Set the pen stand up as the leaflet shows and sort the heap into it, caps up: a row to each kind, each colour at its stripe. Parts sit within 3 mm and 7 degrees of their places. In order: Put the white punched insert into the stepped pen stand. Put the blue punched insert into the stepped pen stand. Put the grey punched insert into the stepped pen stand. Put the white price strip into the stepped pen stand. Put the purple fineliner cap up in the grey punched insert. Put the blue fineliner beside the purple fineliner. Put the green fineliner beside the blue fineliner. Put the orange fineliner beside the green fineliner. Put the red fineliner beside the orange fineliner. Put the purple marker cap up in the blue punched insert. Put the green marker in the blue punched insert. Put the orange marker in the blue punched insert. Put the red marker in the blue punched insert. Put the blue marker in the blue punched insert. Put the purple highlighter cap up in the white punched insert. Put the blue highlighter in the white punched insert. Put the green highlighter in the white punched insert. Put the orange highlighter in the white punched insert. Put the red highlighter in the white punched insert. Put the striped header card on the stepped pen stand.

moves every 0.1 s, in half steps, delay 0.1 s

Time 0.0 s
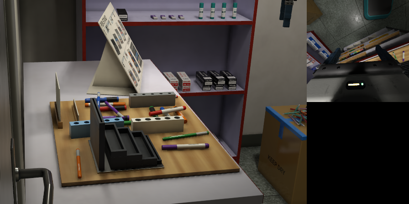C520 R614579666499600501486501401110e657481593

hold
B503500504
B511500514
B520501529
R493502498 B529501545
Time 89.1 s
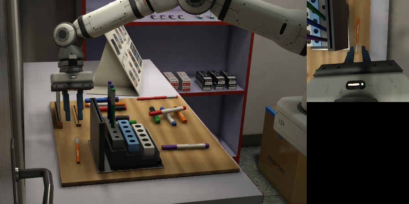C520 R453634568509590458403498475023e532545580

R507536500499512498500
R504534499
R502524499
hold
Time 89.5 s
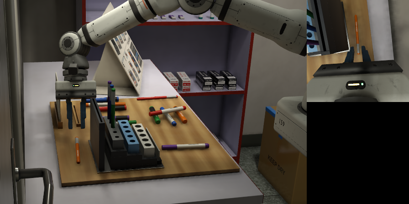C520 R454641568507590457402499482023e532547581

hold
hold
R500518500
R500534500
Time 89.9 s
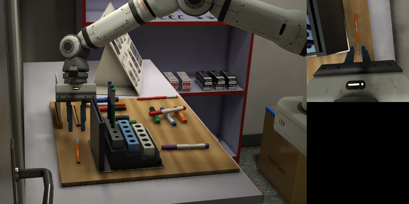C520 R454642568507590457402499482023e531548581

R500536500
R501528502500500500477
R501516502
R500506500
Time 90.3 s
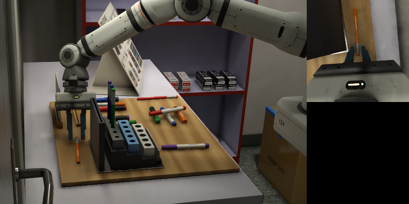C520 R454649568507590457402499482021e530552581

hold
hold
hold
hold
R498476501501502502500
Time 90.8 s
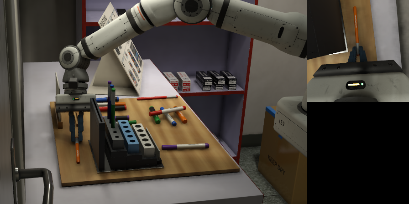C520 R454650568507590457402499482009e530552581

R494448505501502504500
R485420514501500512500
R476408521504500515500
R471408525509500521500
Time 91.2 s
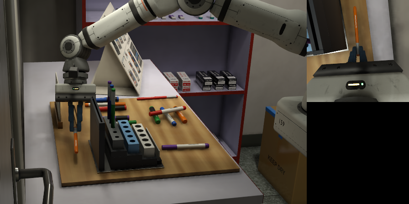C520 R451637570501591458402493483009e534542581

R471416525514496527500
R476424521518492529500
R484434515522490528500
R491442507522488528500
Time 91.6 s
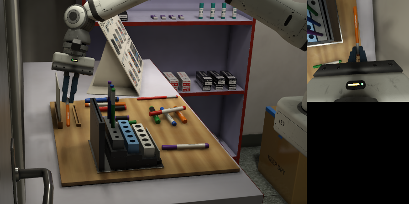C520 R446619575484593468405476477009e541527579

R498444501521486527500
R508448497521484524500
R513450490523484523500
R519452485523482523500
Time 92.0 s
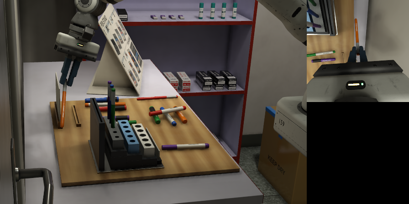C520 R446608575469593481415463462010e550513575

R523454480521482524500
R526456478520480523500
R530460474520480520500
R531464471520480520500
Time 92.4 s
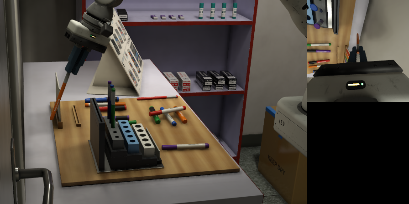C520 R451598570454588490429457444009e561502570

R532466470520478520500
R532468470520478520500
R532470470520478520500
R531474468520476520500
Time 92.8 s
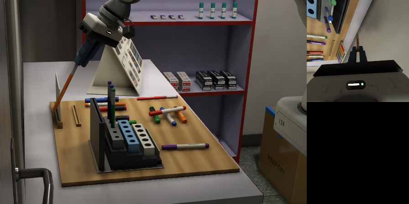C520 R458590563442582495446458427009e572493566

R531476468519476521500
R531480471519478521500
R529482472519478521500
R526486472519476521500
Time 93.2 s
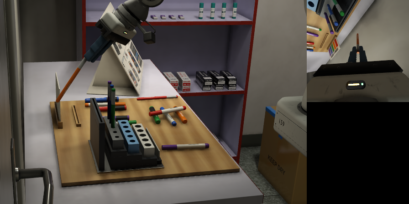C520 R465585557431572496466463413009e581488563

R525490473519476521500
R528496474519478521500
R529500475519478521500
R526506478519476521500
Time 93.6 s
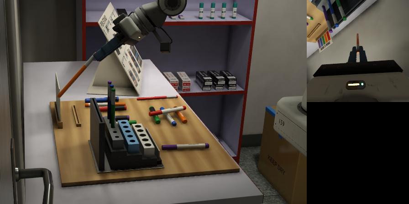C520 R471584551421561493488473405009e586486562

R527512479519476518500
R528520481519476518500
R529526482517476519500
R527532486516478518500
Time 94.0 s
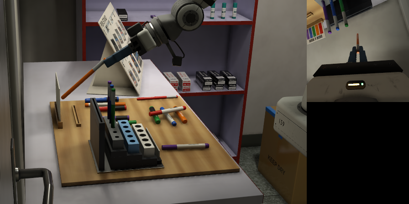C520 R477587546415550486508487401009e586487561

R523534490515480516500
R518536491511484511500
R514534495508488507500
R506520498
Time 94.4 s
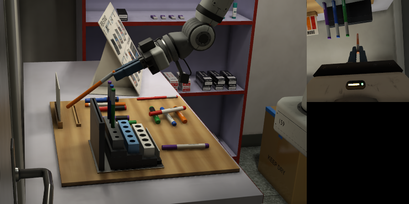C520 R482595544412543479523499403009e579490561

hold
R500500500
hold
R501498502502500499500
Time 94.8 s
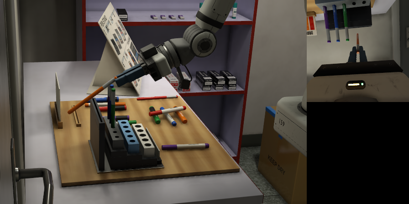C520 R482596544412543478524500403009e578490561

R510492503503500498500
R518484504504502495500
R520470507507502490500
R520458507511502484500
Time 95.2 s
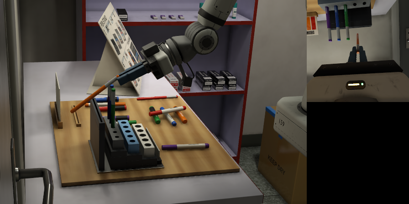C520 R484594545414546480523501403009e585487562

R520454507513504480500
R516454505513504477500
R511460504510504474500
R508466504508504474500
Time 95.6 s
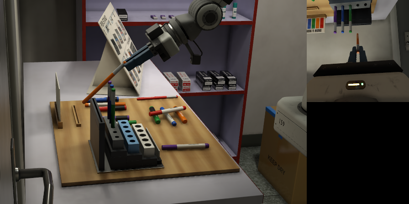C520 R488584546421560487522507403009e599482562

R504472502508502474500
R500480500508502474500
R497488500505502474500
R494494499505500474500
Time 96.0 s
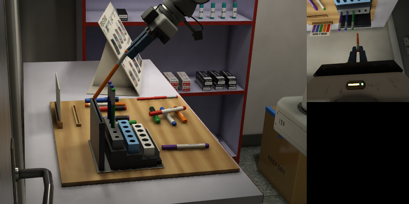C520 R489579546435575492521508403009e602481562

R493500498505500474500
R492504496502500473500
R489510496502500473500
R488514497502500473500
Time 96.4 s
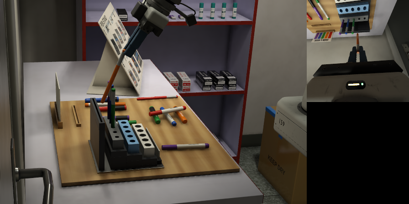C520 R488579546452587494523505403009e595483561

R486518495502500473500
R486522495502500473500
R488528497502500476500
R490534497501498479500
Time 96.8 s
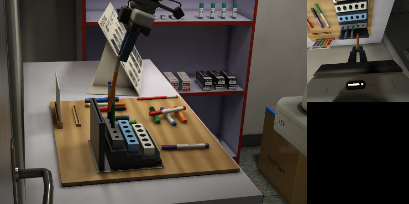C520 R485583545470595495523502403009e583488560

R496536498501498484500
R500534500501500492500
R503526500501500494500
R502518499
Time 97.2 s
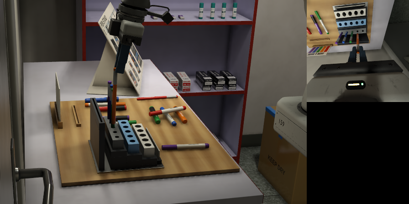C520 R484590544480598496524501403009e577491559

R500510500
hold
hold
hold
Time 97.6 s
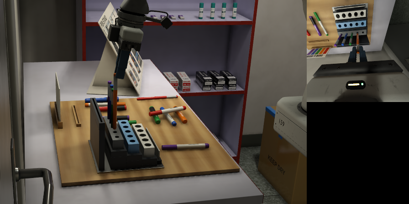C520 R484593544481598496524500403009e576492559

R500508500
R500514500
R500520500
R500522500
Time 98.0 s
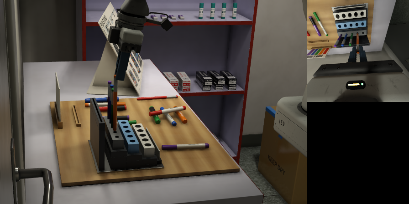C520 R484595544481598496524500403009e575492559

R500532500
R500542500
R500540500
R500530500500500500510
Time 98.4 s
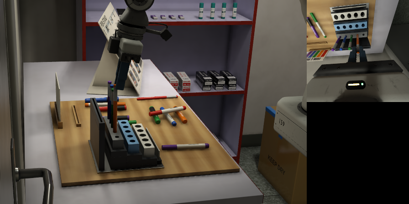C520 R484603544481598496524500403009e571495558

R500516500500500500505
hold
hold
hold
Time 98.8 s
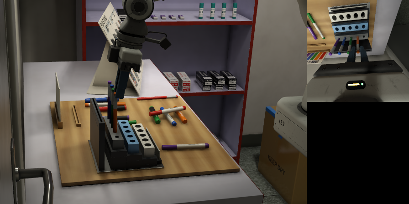C520 R484606544481598496524500403014e570495558

hold
hold
hold
hold
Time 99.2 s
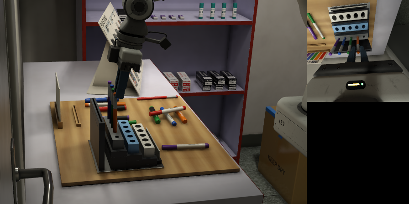C520 R484606544481598496524500403014e570495558

R504484502500504500500
R508468504497508500500
R510472510494520499500
R509486518493532498500
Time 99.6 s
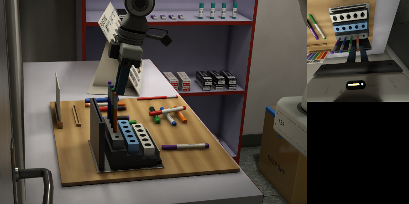C520 R485602545481598495520499402014e573493559

R508494524490536497500
R510498530490536497509
R513500533490536497500
R512502536490536497500
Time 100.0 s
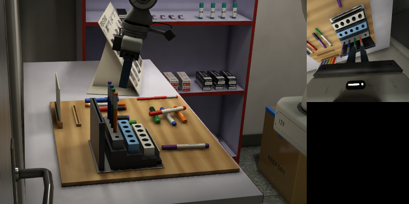C520 R487601551482598493493492401014e575492562

R513504540490536497500
R516506543490536497500
R517508548490536497500
R518510552490536497500
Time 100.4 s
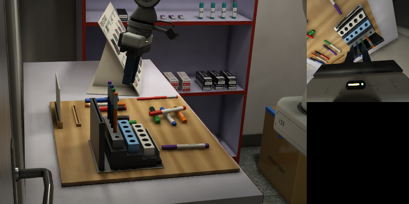C520 R490601558481598491469485406023e577491565

R517510555490536497500
R520512558492536496500
R519514561492536496500
R520516563490536497500
